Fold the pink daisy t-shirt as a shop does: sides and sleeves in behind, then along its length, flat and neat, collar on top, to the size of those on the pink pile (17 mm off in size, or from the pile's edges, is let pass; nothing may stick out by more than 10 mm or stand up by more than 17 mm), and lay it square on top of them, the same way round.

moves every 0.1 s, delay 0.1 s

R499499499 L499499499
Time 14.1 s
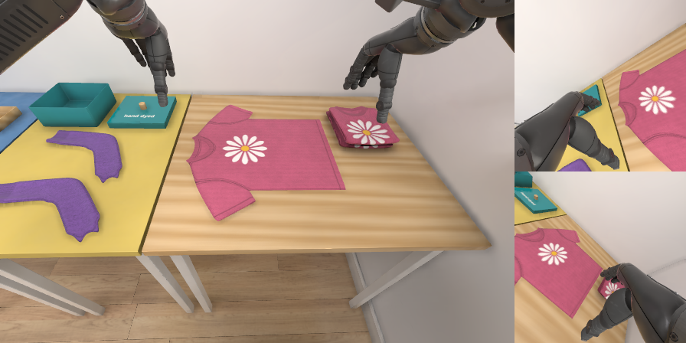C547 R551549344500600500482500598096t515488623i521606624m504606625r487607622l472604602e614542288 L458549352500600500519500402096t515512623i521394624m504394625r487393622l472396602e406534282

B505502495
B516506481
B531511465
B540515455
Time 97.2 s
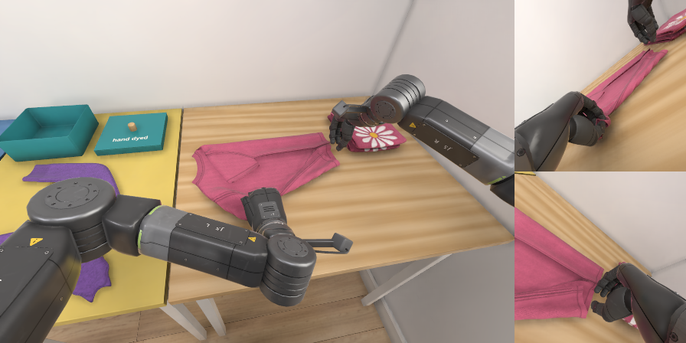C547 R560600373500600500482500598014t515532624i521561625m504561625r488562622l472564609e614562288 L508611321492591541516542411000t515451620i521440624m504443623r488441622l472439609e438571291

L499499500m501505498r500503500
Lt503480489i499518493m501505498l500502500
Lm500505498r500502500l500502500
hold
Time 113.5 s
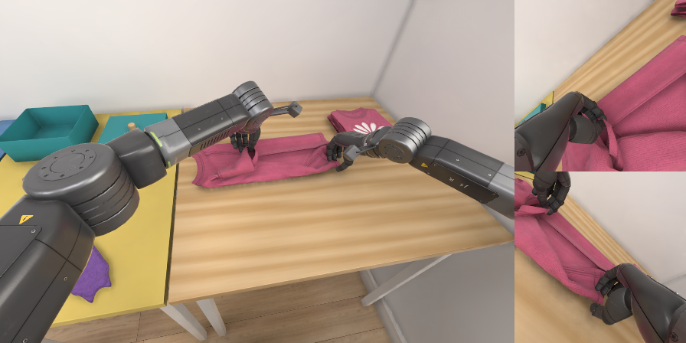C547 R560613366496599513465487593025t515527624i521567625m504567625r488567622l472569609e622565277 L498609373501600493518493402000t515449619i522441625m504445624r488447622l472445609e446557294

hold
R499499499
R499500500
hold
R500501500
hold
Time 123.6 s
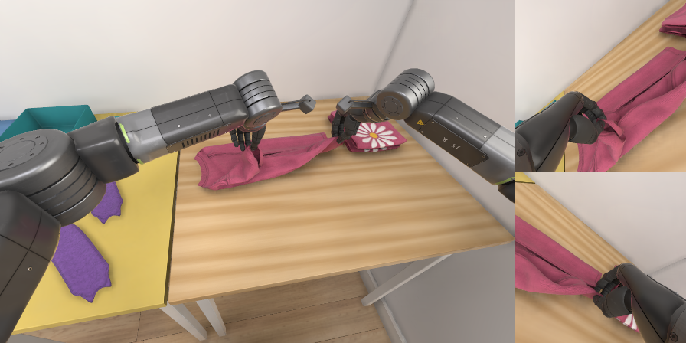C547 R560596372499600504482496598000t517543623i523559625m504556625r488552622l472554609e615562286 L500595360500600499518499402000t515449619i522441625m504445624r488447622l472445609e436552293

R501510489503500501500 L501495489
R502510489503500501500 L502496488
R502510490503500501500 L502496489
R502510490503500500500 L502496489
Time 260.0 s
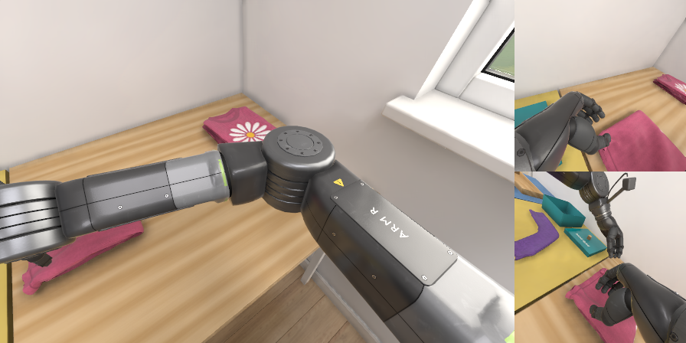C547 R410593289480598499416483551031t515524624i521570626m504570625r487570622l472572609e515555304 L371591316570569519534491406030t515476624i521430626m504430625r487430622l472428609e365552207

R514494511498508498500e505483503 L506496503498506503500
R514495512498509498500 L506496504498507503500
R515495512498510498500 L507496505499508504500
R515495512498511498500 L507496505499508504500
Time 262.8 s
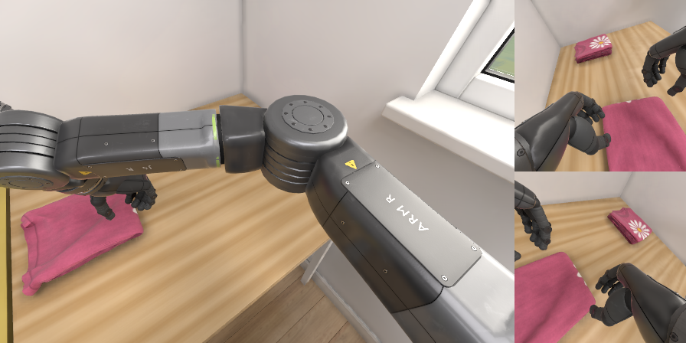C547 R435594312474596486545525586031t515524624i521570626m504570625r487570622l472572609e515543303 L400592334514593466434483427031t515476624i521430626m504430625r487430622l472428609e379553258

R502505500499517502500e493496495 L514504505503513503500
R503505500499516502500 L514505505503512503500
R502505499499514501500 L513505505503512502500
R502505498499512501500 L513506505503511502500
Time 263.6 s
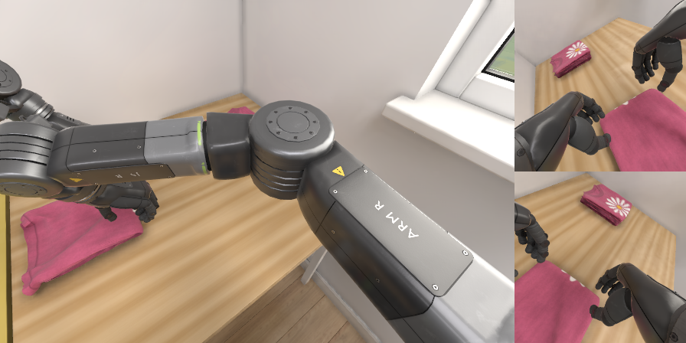C547 R435599313466594495571529564031t515524624i521570626m504570625r487570622l472572609e511544301 L408597339498596471415483450031t515476624i521430626m504430625r487430622l472428609e386554267

R502504499500503500500 L509506503502509501500
R501503499 L509506502502508501500
R501503499500502500500 L509505502502508501500
R501503499 L509505502502507501500
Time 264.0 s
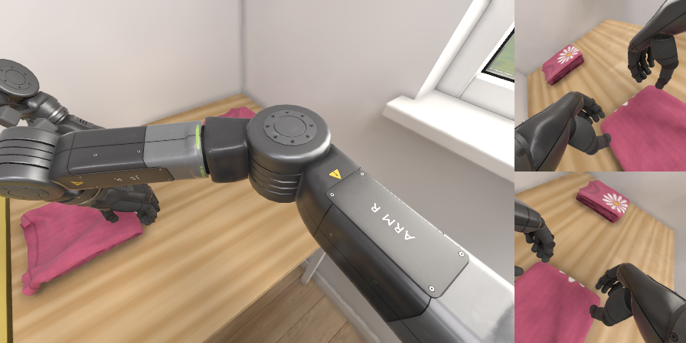C547 R435601313466594496573529561031t515524624i521570626m504570625r487570622l472572609e511546300 L411600340494596474410483460031t515476624i521430626m504430625r487430622l472428609e388555270

R501503499 L508504502502507501500
R501503499 L506504502501505501500
L504502501
L503500500500501500500
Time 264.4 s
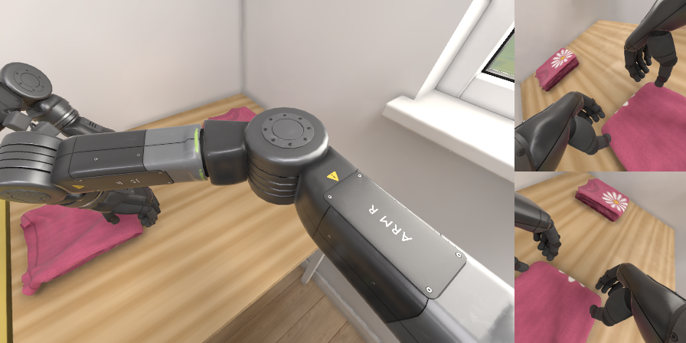C547 R435603313466594496574529561031t515524624i521570626m504570625r487570622l472572609e510546300 L413602342491597476407483467031t515476624i521430626m504430625r487430622l472428609e390556272

hold
hold
R502500499t500503500i500497500m500497500r500497500l500497500 L502500499t500497500i500503500m500503500r500503500l501503500
R503502499501501500500t501504500i500498500m500499500 L503502499t501496499m500501499
R504505499502501500500t501511498i500495499m500498499r500497500 L505504500t501490498i500505499m500503499l500503500
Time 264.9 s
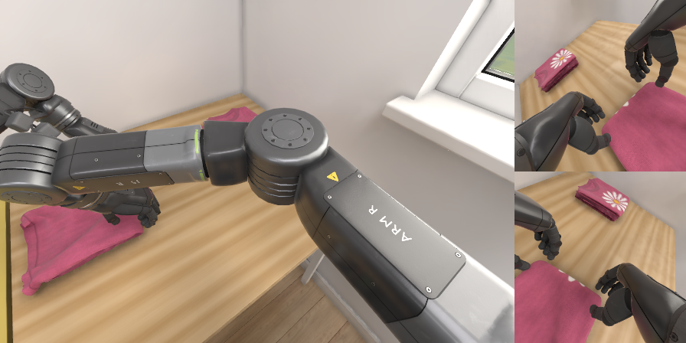C547 R435603313466594496574529561028t515525625i521568626m504569625r487569622l472571609e510547300 L414603342491597476407483467028t515475624i521432626m504432625r487431622l472429609e391556272

R504506499t500502500i500499500m500499500 L505505500499500500500t500498500i500501500m500501500
R505506499502500500500t500506498i500496499m500498499 L505506500t500494499i500504499m500502500
R504506499t500496501i500500501m500498501 L504507500t499503501i500499500
R503507499i500501500 L504507500
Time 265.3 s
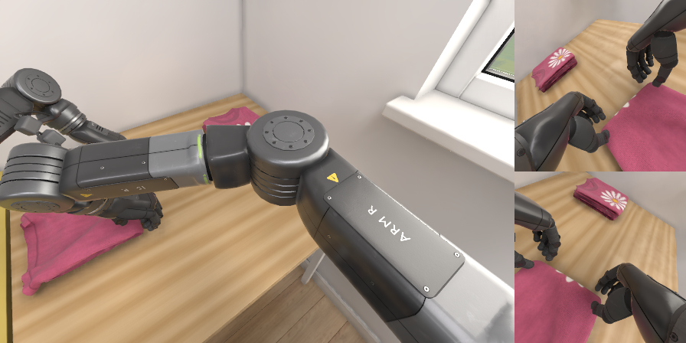C547 R436606312466594499575527561019t515532623i521565625m504567625r487567622l472569609e511548301 L415605342491596475407483468019t515469623i521436625m504434625r487433622l472431609e392557273

R502507499501500500500 L503507499m500500501
R502507500 L502508499
R502507499501500499500 L501508499t500501500
R502506499 L501507499
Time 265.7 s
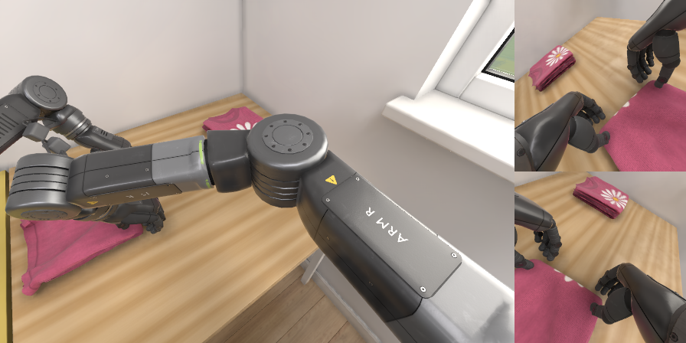C547 R437609313467594500575526561023t515528625i521566625m504566626r487567622l472569609e511549301 L416609342491596475407483468023t515472624i521434625m504434626r487433622l472431609e392559273

R501506499 L501505499
R501504500 L501504499
R501503499 L501504499
R501501499
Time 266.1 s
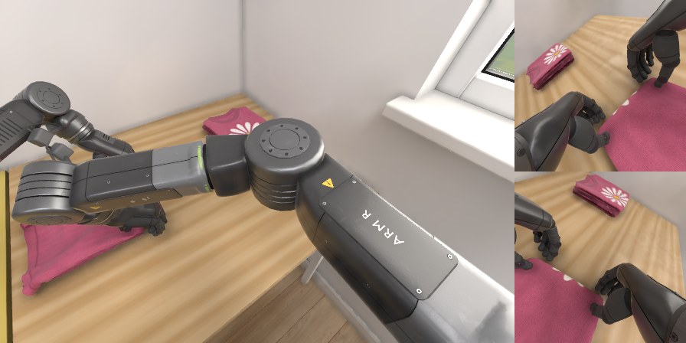C547 R437611313467595500575526561023t515528625i521567625m504566626r487567622l472569609e511550301 L416611342491596475407483468024t515473624i521434625m504434626r487433622l472431609e392560273

hold
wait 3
Lt501500500
R501499499502500499500 L501499499
R501500499503500497500 L501500499
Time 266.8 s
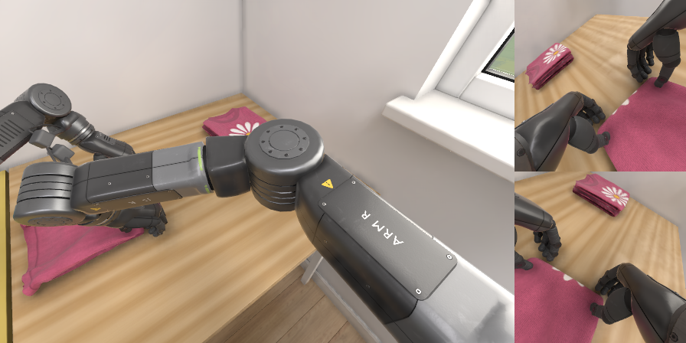C547 R437612312467595500575526561024t515528625i521567625m504566626r487567622l472569609e511551301 L416612342491596475407483468024t515473624i521434625m504434626r487433622l472431609e392561273

R501501499503500497500
L501501499
hold
R501500499
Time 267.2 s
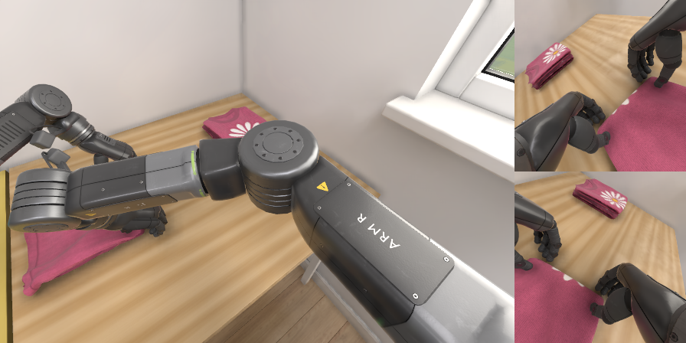C547 R437612313470595503576521562024t515528625i521567625m504566626r487567622l472569609e509551299 L416613342491596475407483468024t515473624i521434625m504434626r487433622l472431609e392561273

Rt499500500
L501500499
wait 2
L501500499t500500501
Rt500501500i500498501m500499500r500498500l501498500 Lt500498500i500502500m500501499r500502500l500502500
R501500499t500505499i500499500m500498499r500494500l501494500 Lt500494499m500502499r500506500l500506500
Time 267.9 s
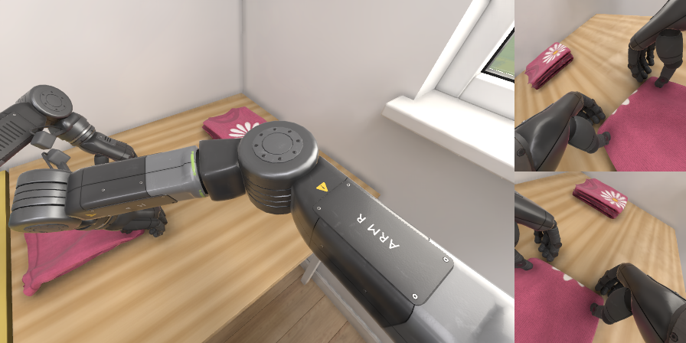C547 R437613313470595503576521562024t515527625i521567625m504566626r487567622l472569609e509551299 L416613342491596475407483468024t515473625i521434625m504434625r487433622l472431609e392561273

Rt501511498i500496499m500497499l500494500 L501500499t501487497i500505499m500504499r500506500l500507500
R501500500t501518494i499492497m500495498r500495500l500495500 Lt502481494i500509498m500506499
Rt502522492i499489497m500493498 L501500499t502478492i500511497m500507498r500503500
R501500500t501515495i499492498l500498500 Li499510497m500506498r500503500l501502500
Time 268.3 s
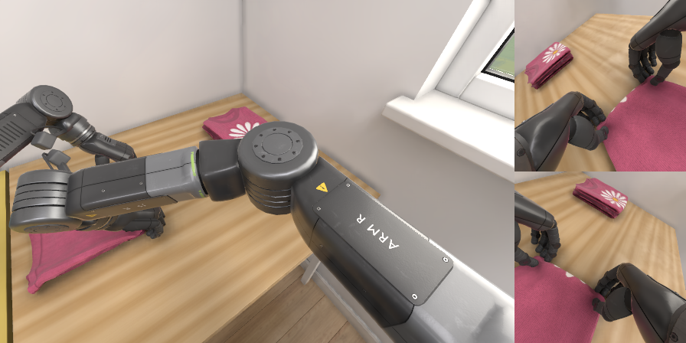C547 R437613313470595503576521562007t516540622i521561624m504562624r487560622l472563609e509551299 L416613342491596475407483468005t517460621i521440624m504439624r487439622l472438609e393561273

Rt501508497m500497499r500499500 L501500499t500492497i499506498m500504499r500503500l500502500
R501500499t500504499i500496499m500497500r500498500l500498500 L501500499t500498500i500504499m500502500l500502500
Rt500501500i500497499m500498500l500498500 Lt499501501i500503499m500500501r500502500l500502500
R501500499t499498501i500499500r500498500l500498500 L501501499t499503502i500502500r500502500l500502500
R501500499t499496502m500499500 Lt499505502i500501500l500502500
R501501499t499495502i500501500l500499500 Lt499505502i500500501r500501500
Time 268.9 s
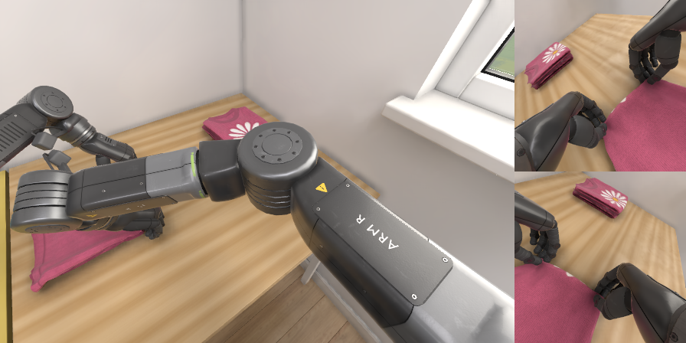C547 R437613313470595503576521562002t516543621i520560624m504560625r487557622l472559609e509551299 L416613342491597475407483468001t517457621i521441624m504442624r488444622l472442609e392561273

Rt499495502r500499500 Lt499506502r500501500l500501500
R501500499l500499500 Li500499501
Rt499496501i501501501 Lt499505502m500500501
Rt499496501i501500501m500501501r500501500l500501500 Lt499505502m500499501r500499500l500499500
Rm500500501r500503500l500503500 Lt499506502i500501500r500497500l500497500
Rt499498501i500501500m500501501r500501500l500501500 Lt499499500i500504499m500501500r500501500l500502500
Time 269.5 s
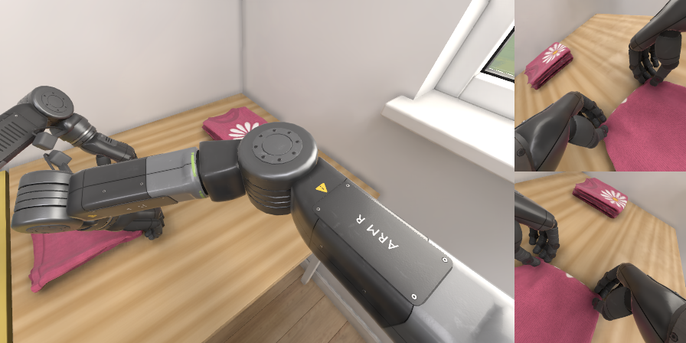C547 R437613313470595503576521562008t516537623i521561625m504559625r487556621l472559609e509551300 L416613342491597475407483468005t516461623i521440626m504442625r488445622l472442609e393561273

R500501499t500508498i499496499m500498500r500499500l500498500 Lt500494498i500507498m500502499
Rt501517494i499491497m500496498 Lt500494498r500503500
R500500499t502521492i499488496m500495498r500498500 L500500499t500492497i500505498m500502499
Rt502518492i500490496m500495498 Lt501486494i500508497m500504498
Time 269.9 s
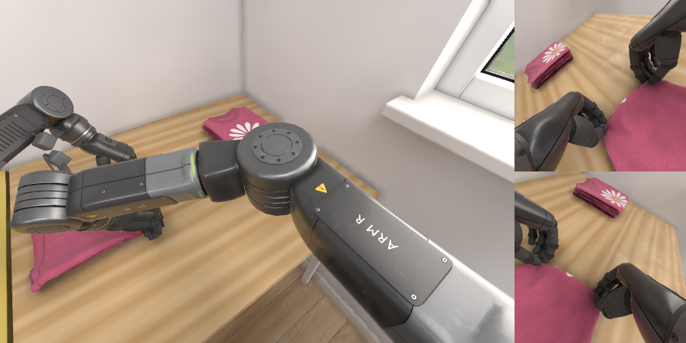C547 R436613313470595503575521562000t516542622i521558624m504557624r487556621l472558609e509551300 L416613342491596475407483468000t517458622i521445624m504443624r488446622l472445609e393561273

R502500500t502518492l500499500 L501500499t501483492i499509496m500505498
Ri500490496m500495498r500499500
Ri499489496 L501500499t501487494i499509496r500501500
Rt502518492r500499500l501499500 Ll500501500
Rm501495498 Li500510496
L501500499t502487494m501503499
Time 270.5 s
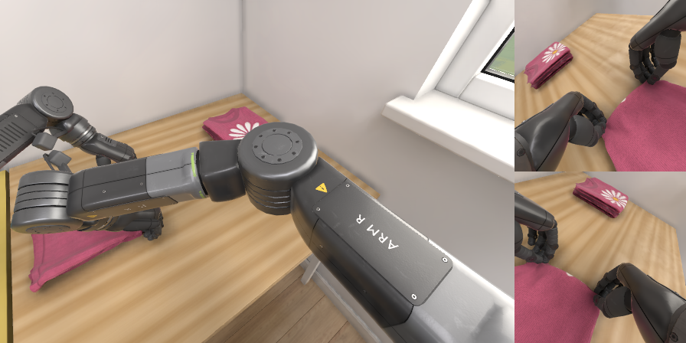C547 R437613313470595503575522562000t516544622i521559624m504556624r487554621l473556609e509551300 L416614342491596475407483468000t516453620i521445624m504446623r488447622l472445609e393562273

L501501499
Lm500504499
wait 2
Li499511496r500501500l501501500
hold
Lt502488495
hold
Lt502487494i498512495m501504498
Ll500501500
